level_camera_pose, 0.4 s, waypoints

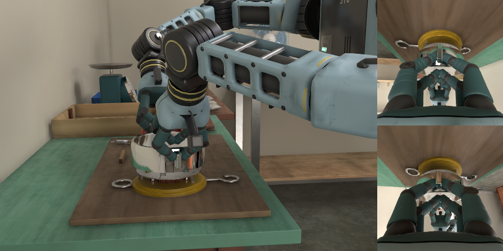R -61 185 837, 14 79 -60, 97 1 24, 4, tips 19 -12 130, 19 8 130, -19 5 130, -19 -4 129. L -26 184 694, -15 79 60, -97 0 -24, 4, tips 19 9 129, 19 -11 130, -19 -6 130, -19 4 130. Base. Camera 290, 0 21 98, 100 2 0
R485546459514579440597501524004t500500500i500500500m500500500r500500500 L493546424485579560403500476004t500500500i500500500m500500500r500500500 B500500500

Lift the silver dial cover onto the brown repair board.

R505543493506578438600500510000t500519490i500472482m500473482r500525483 L508543456494579561401500490000t500483491i500529482m500527482r500472480
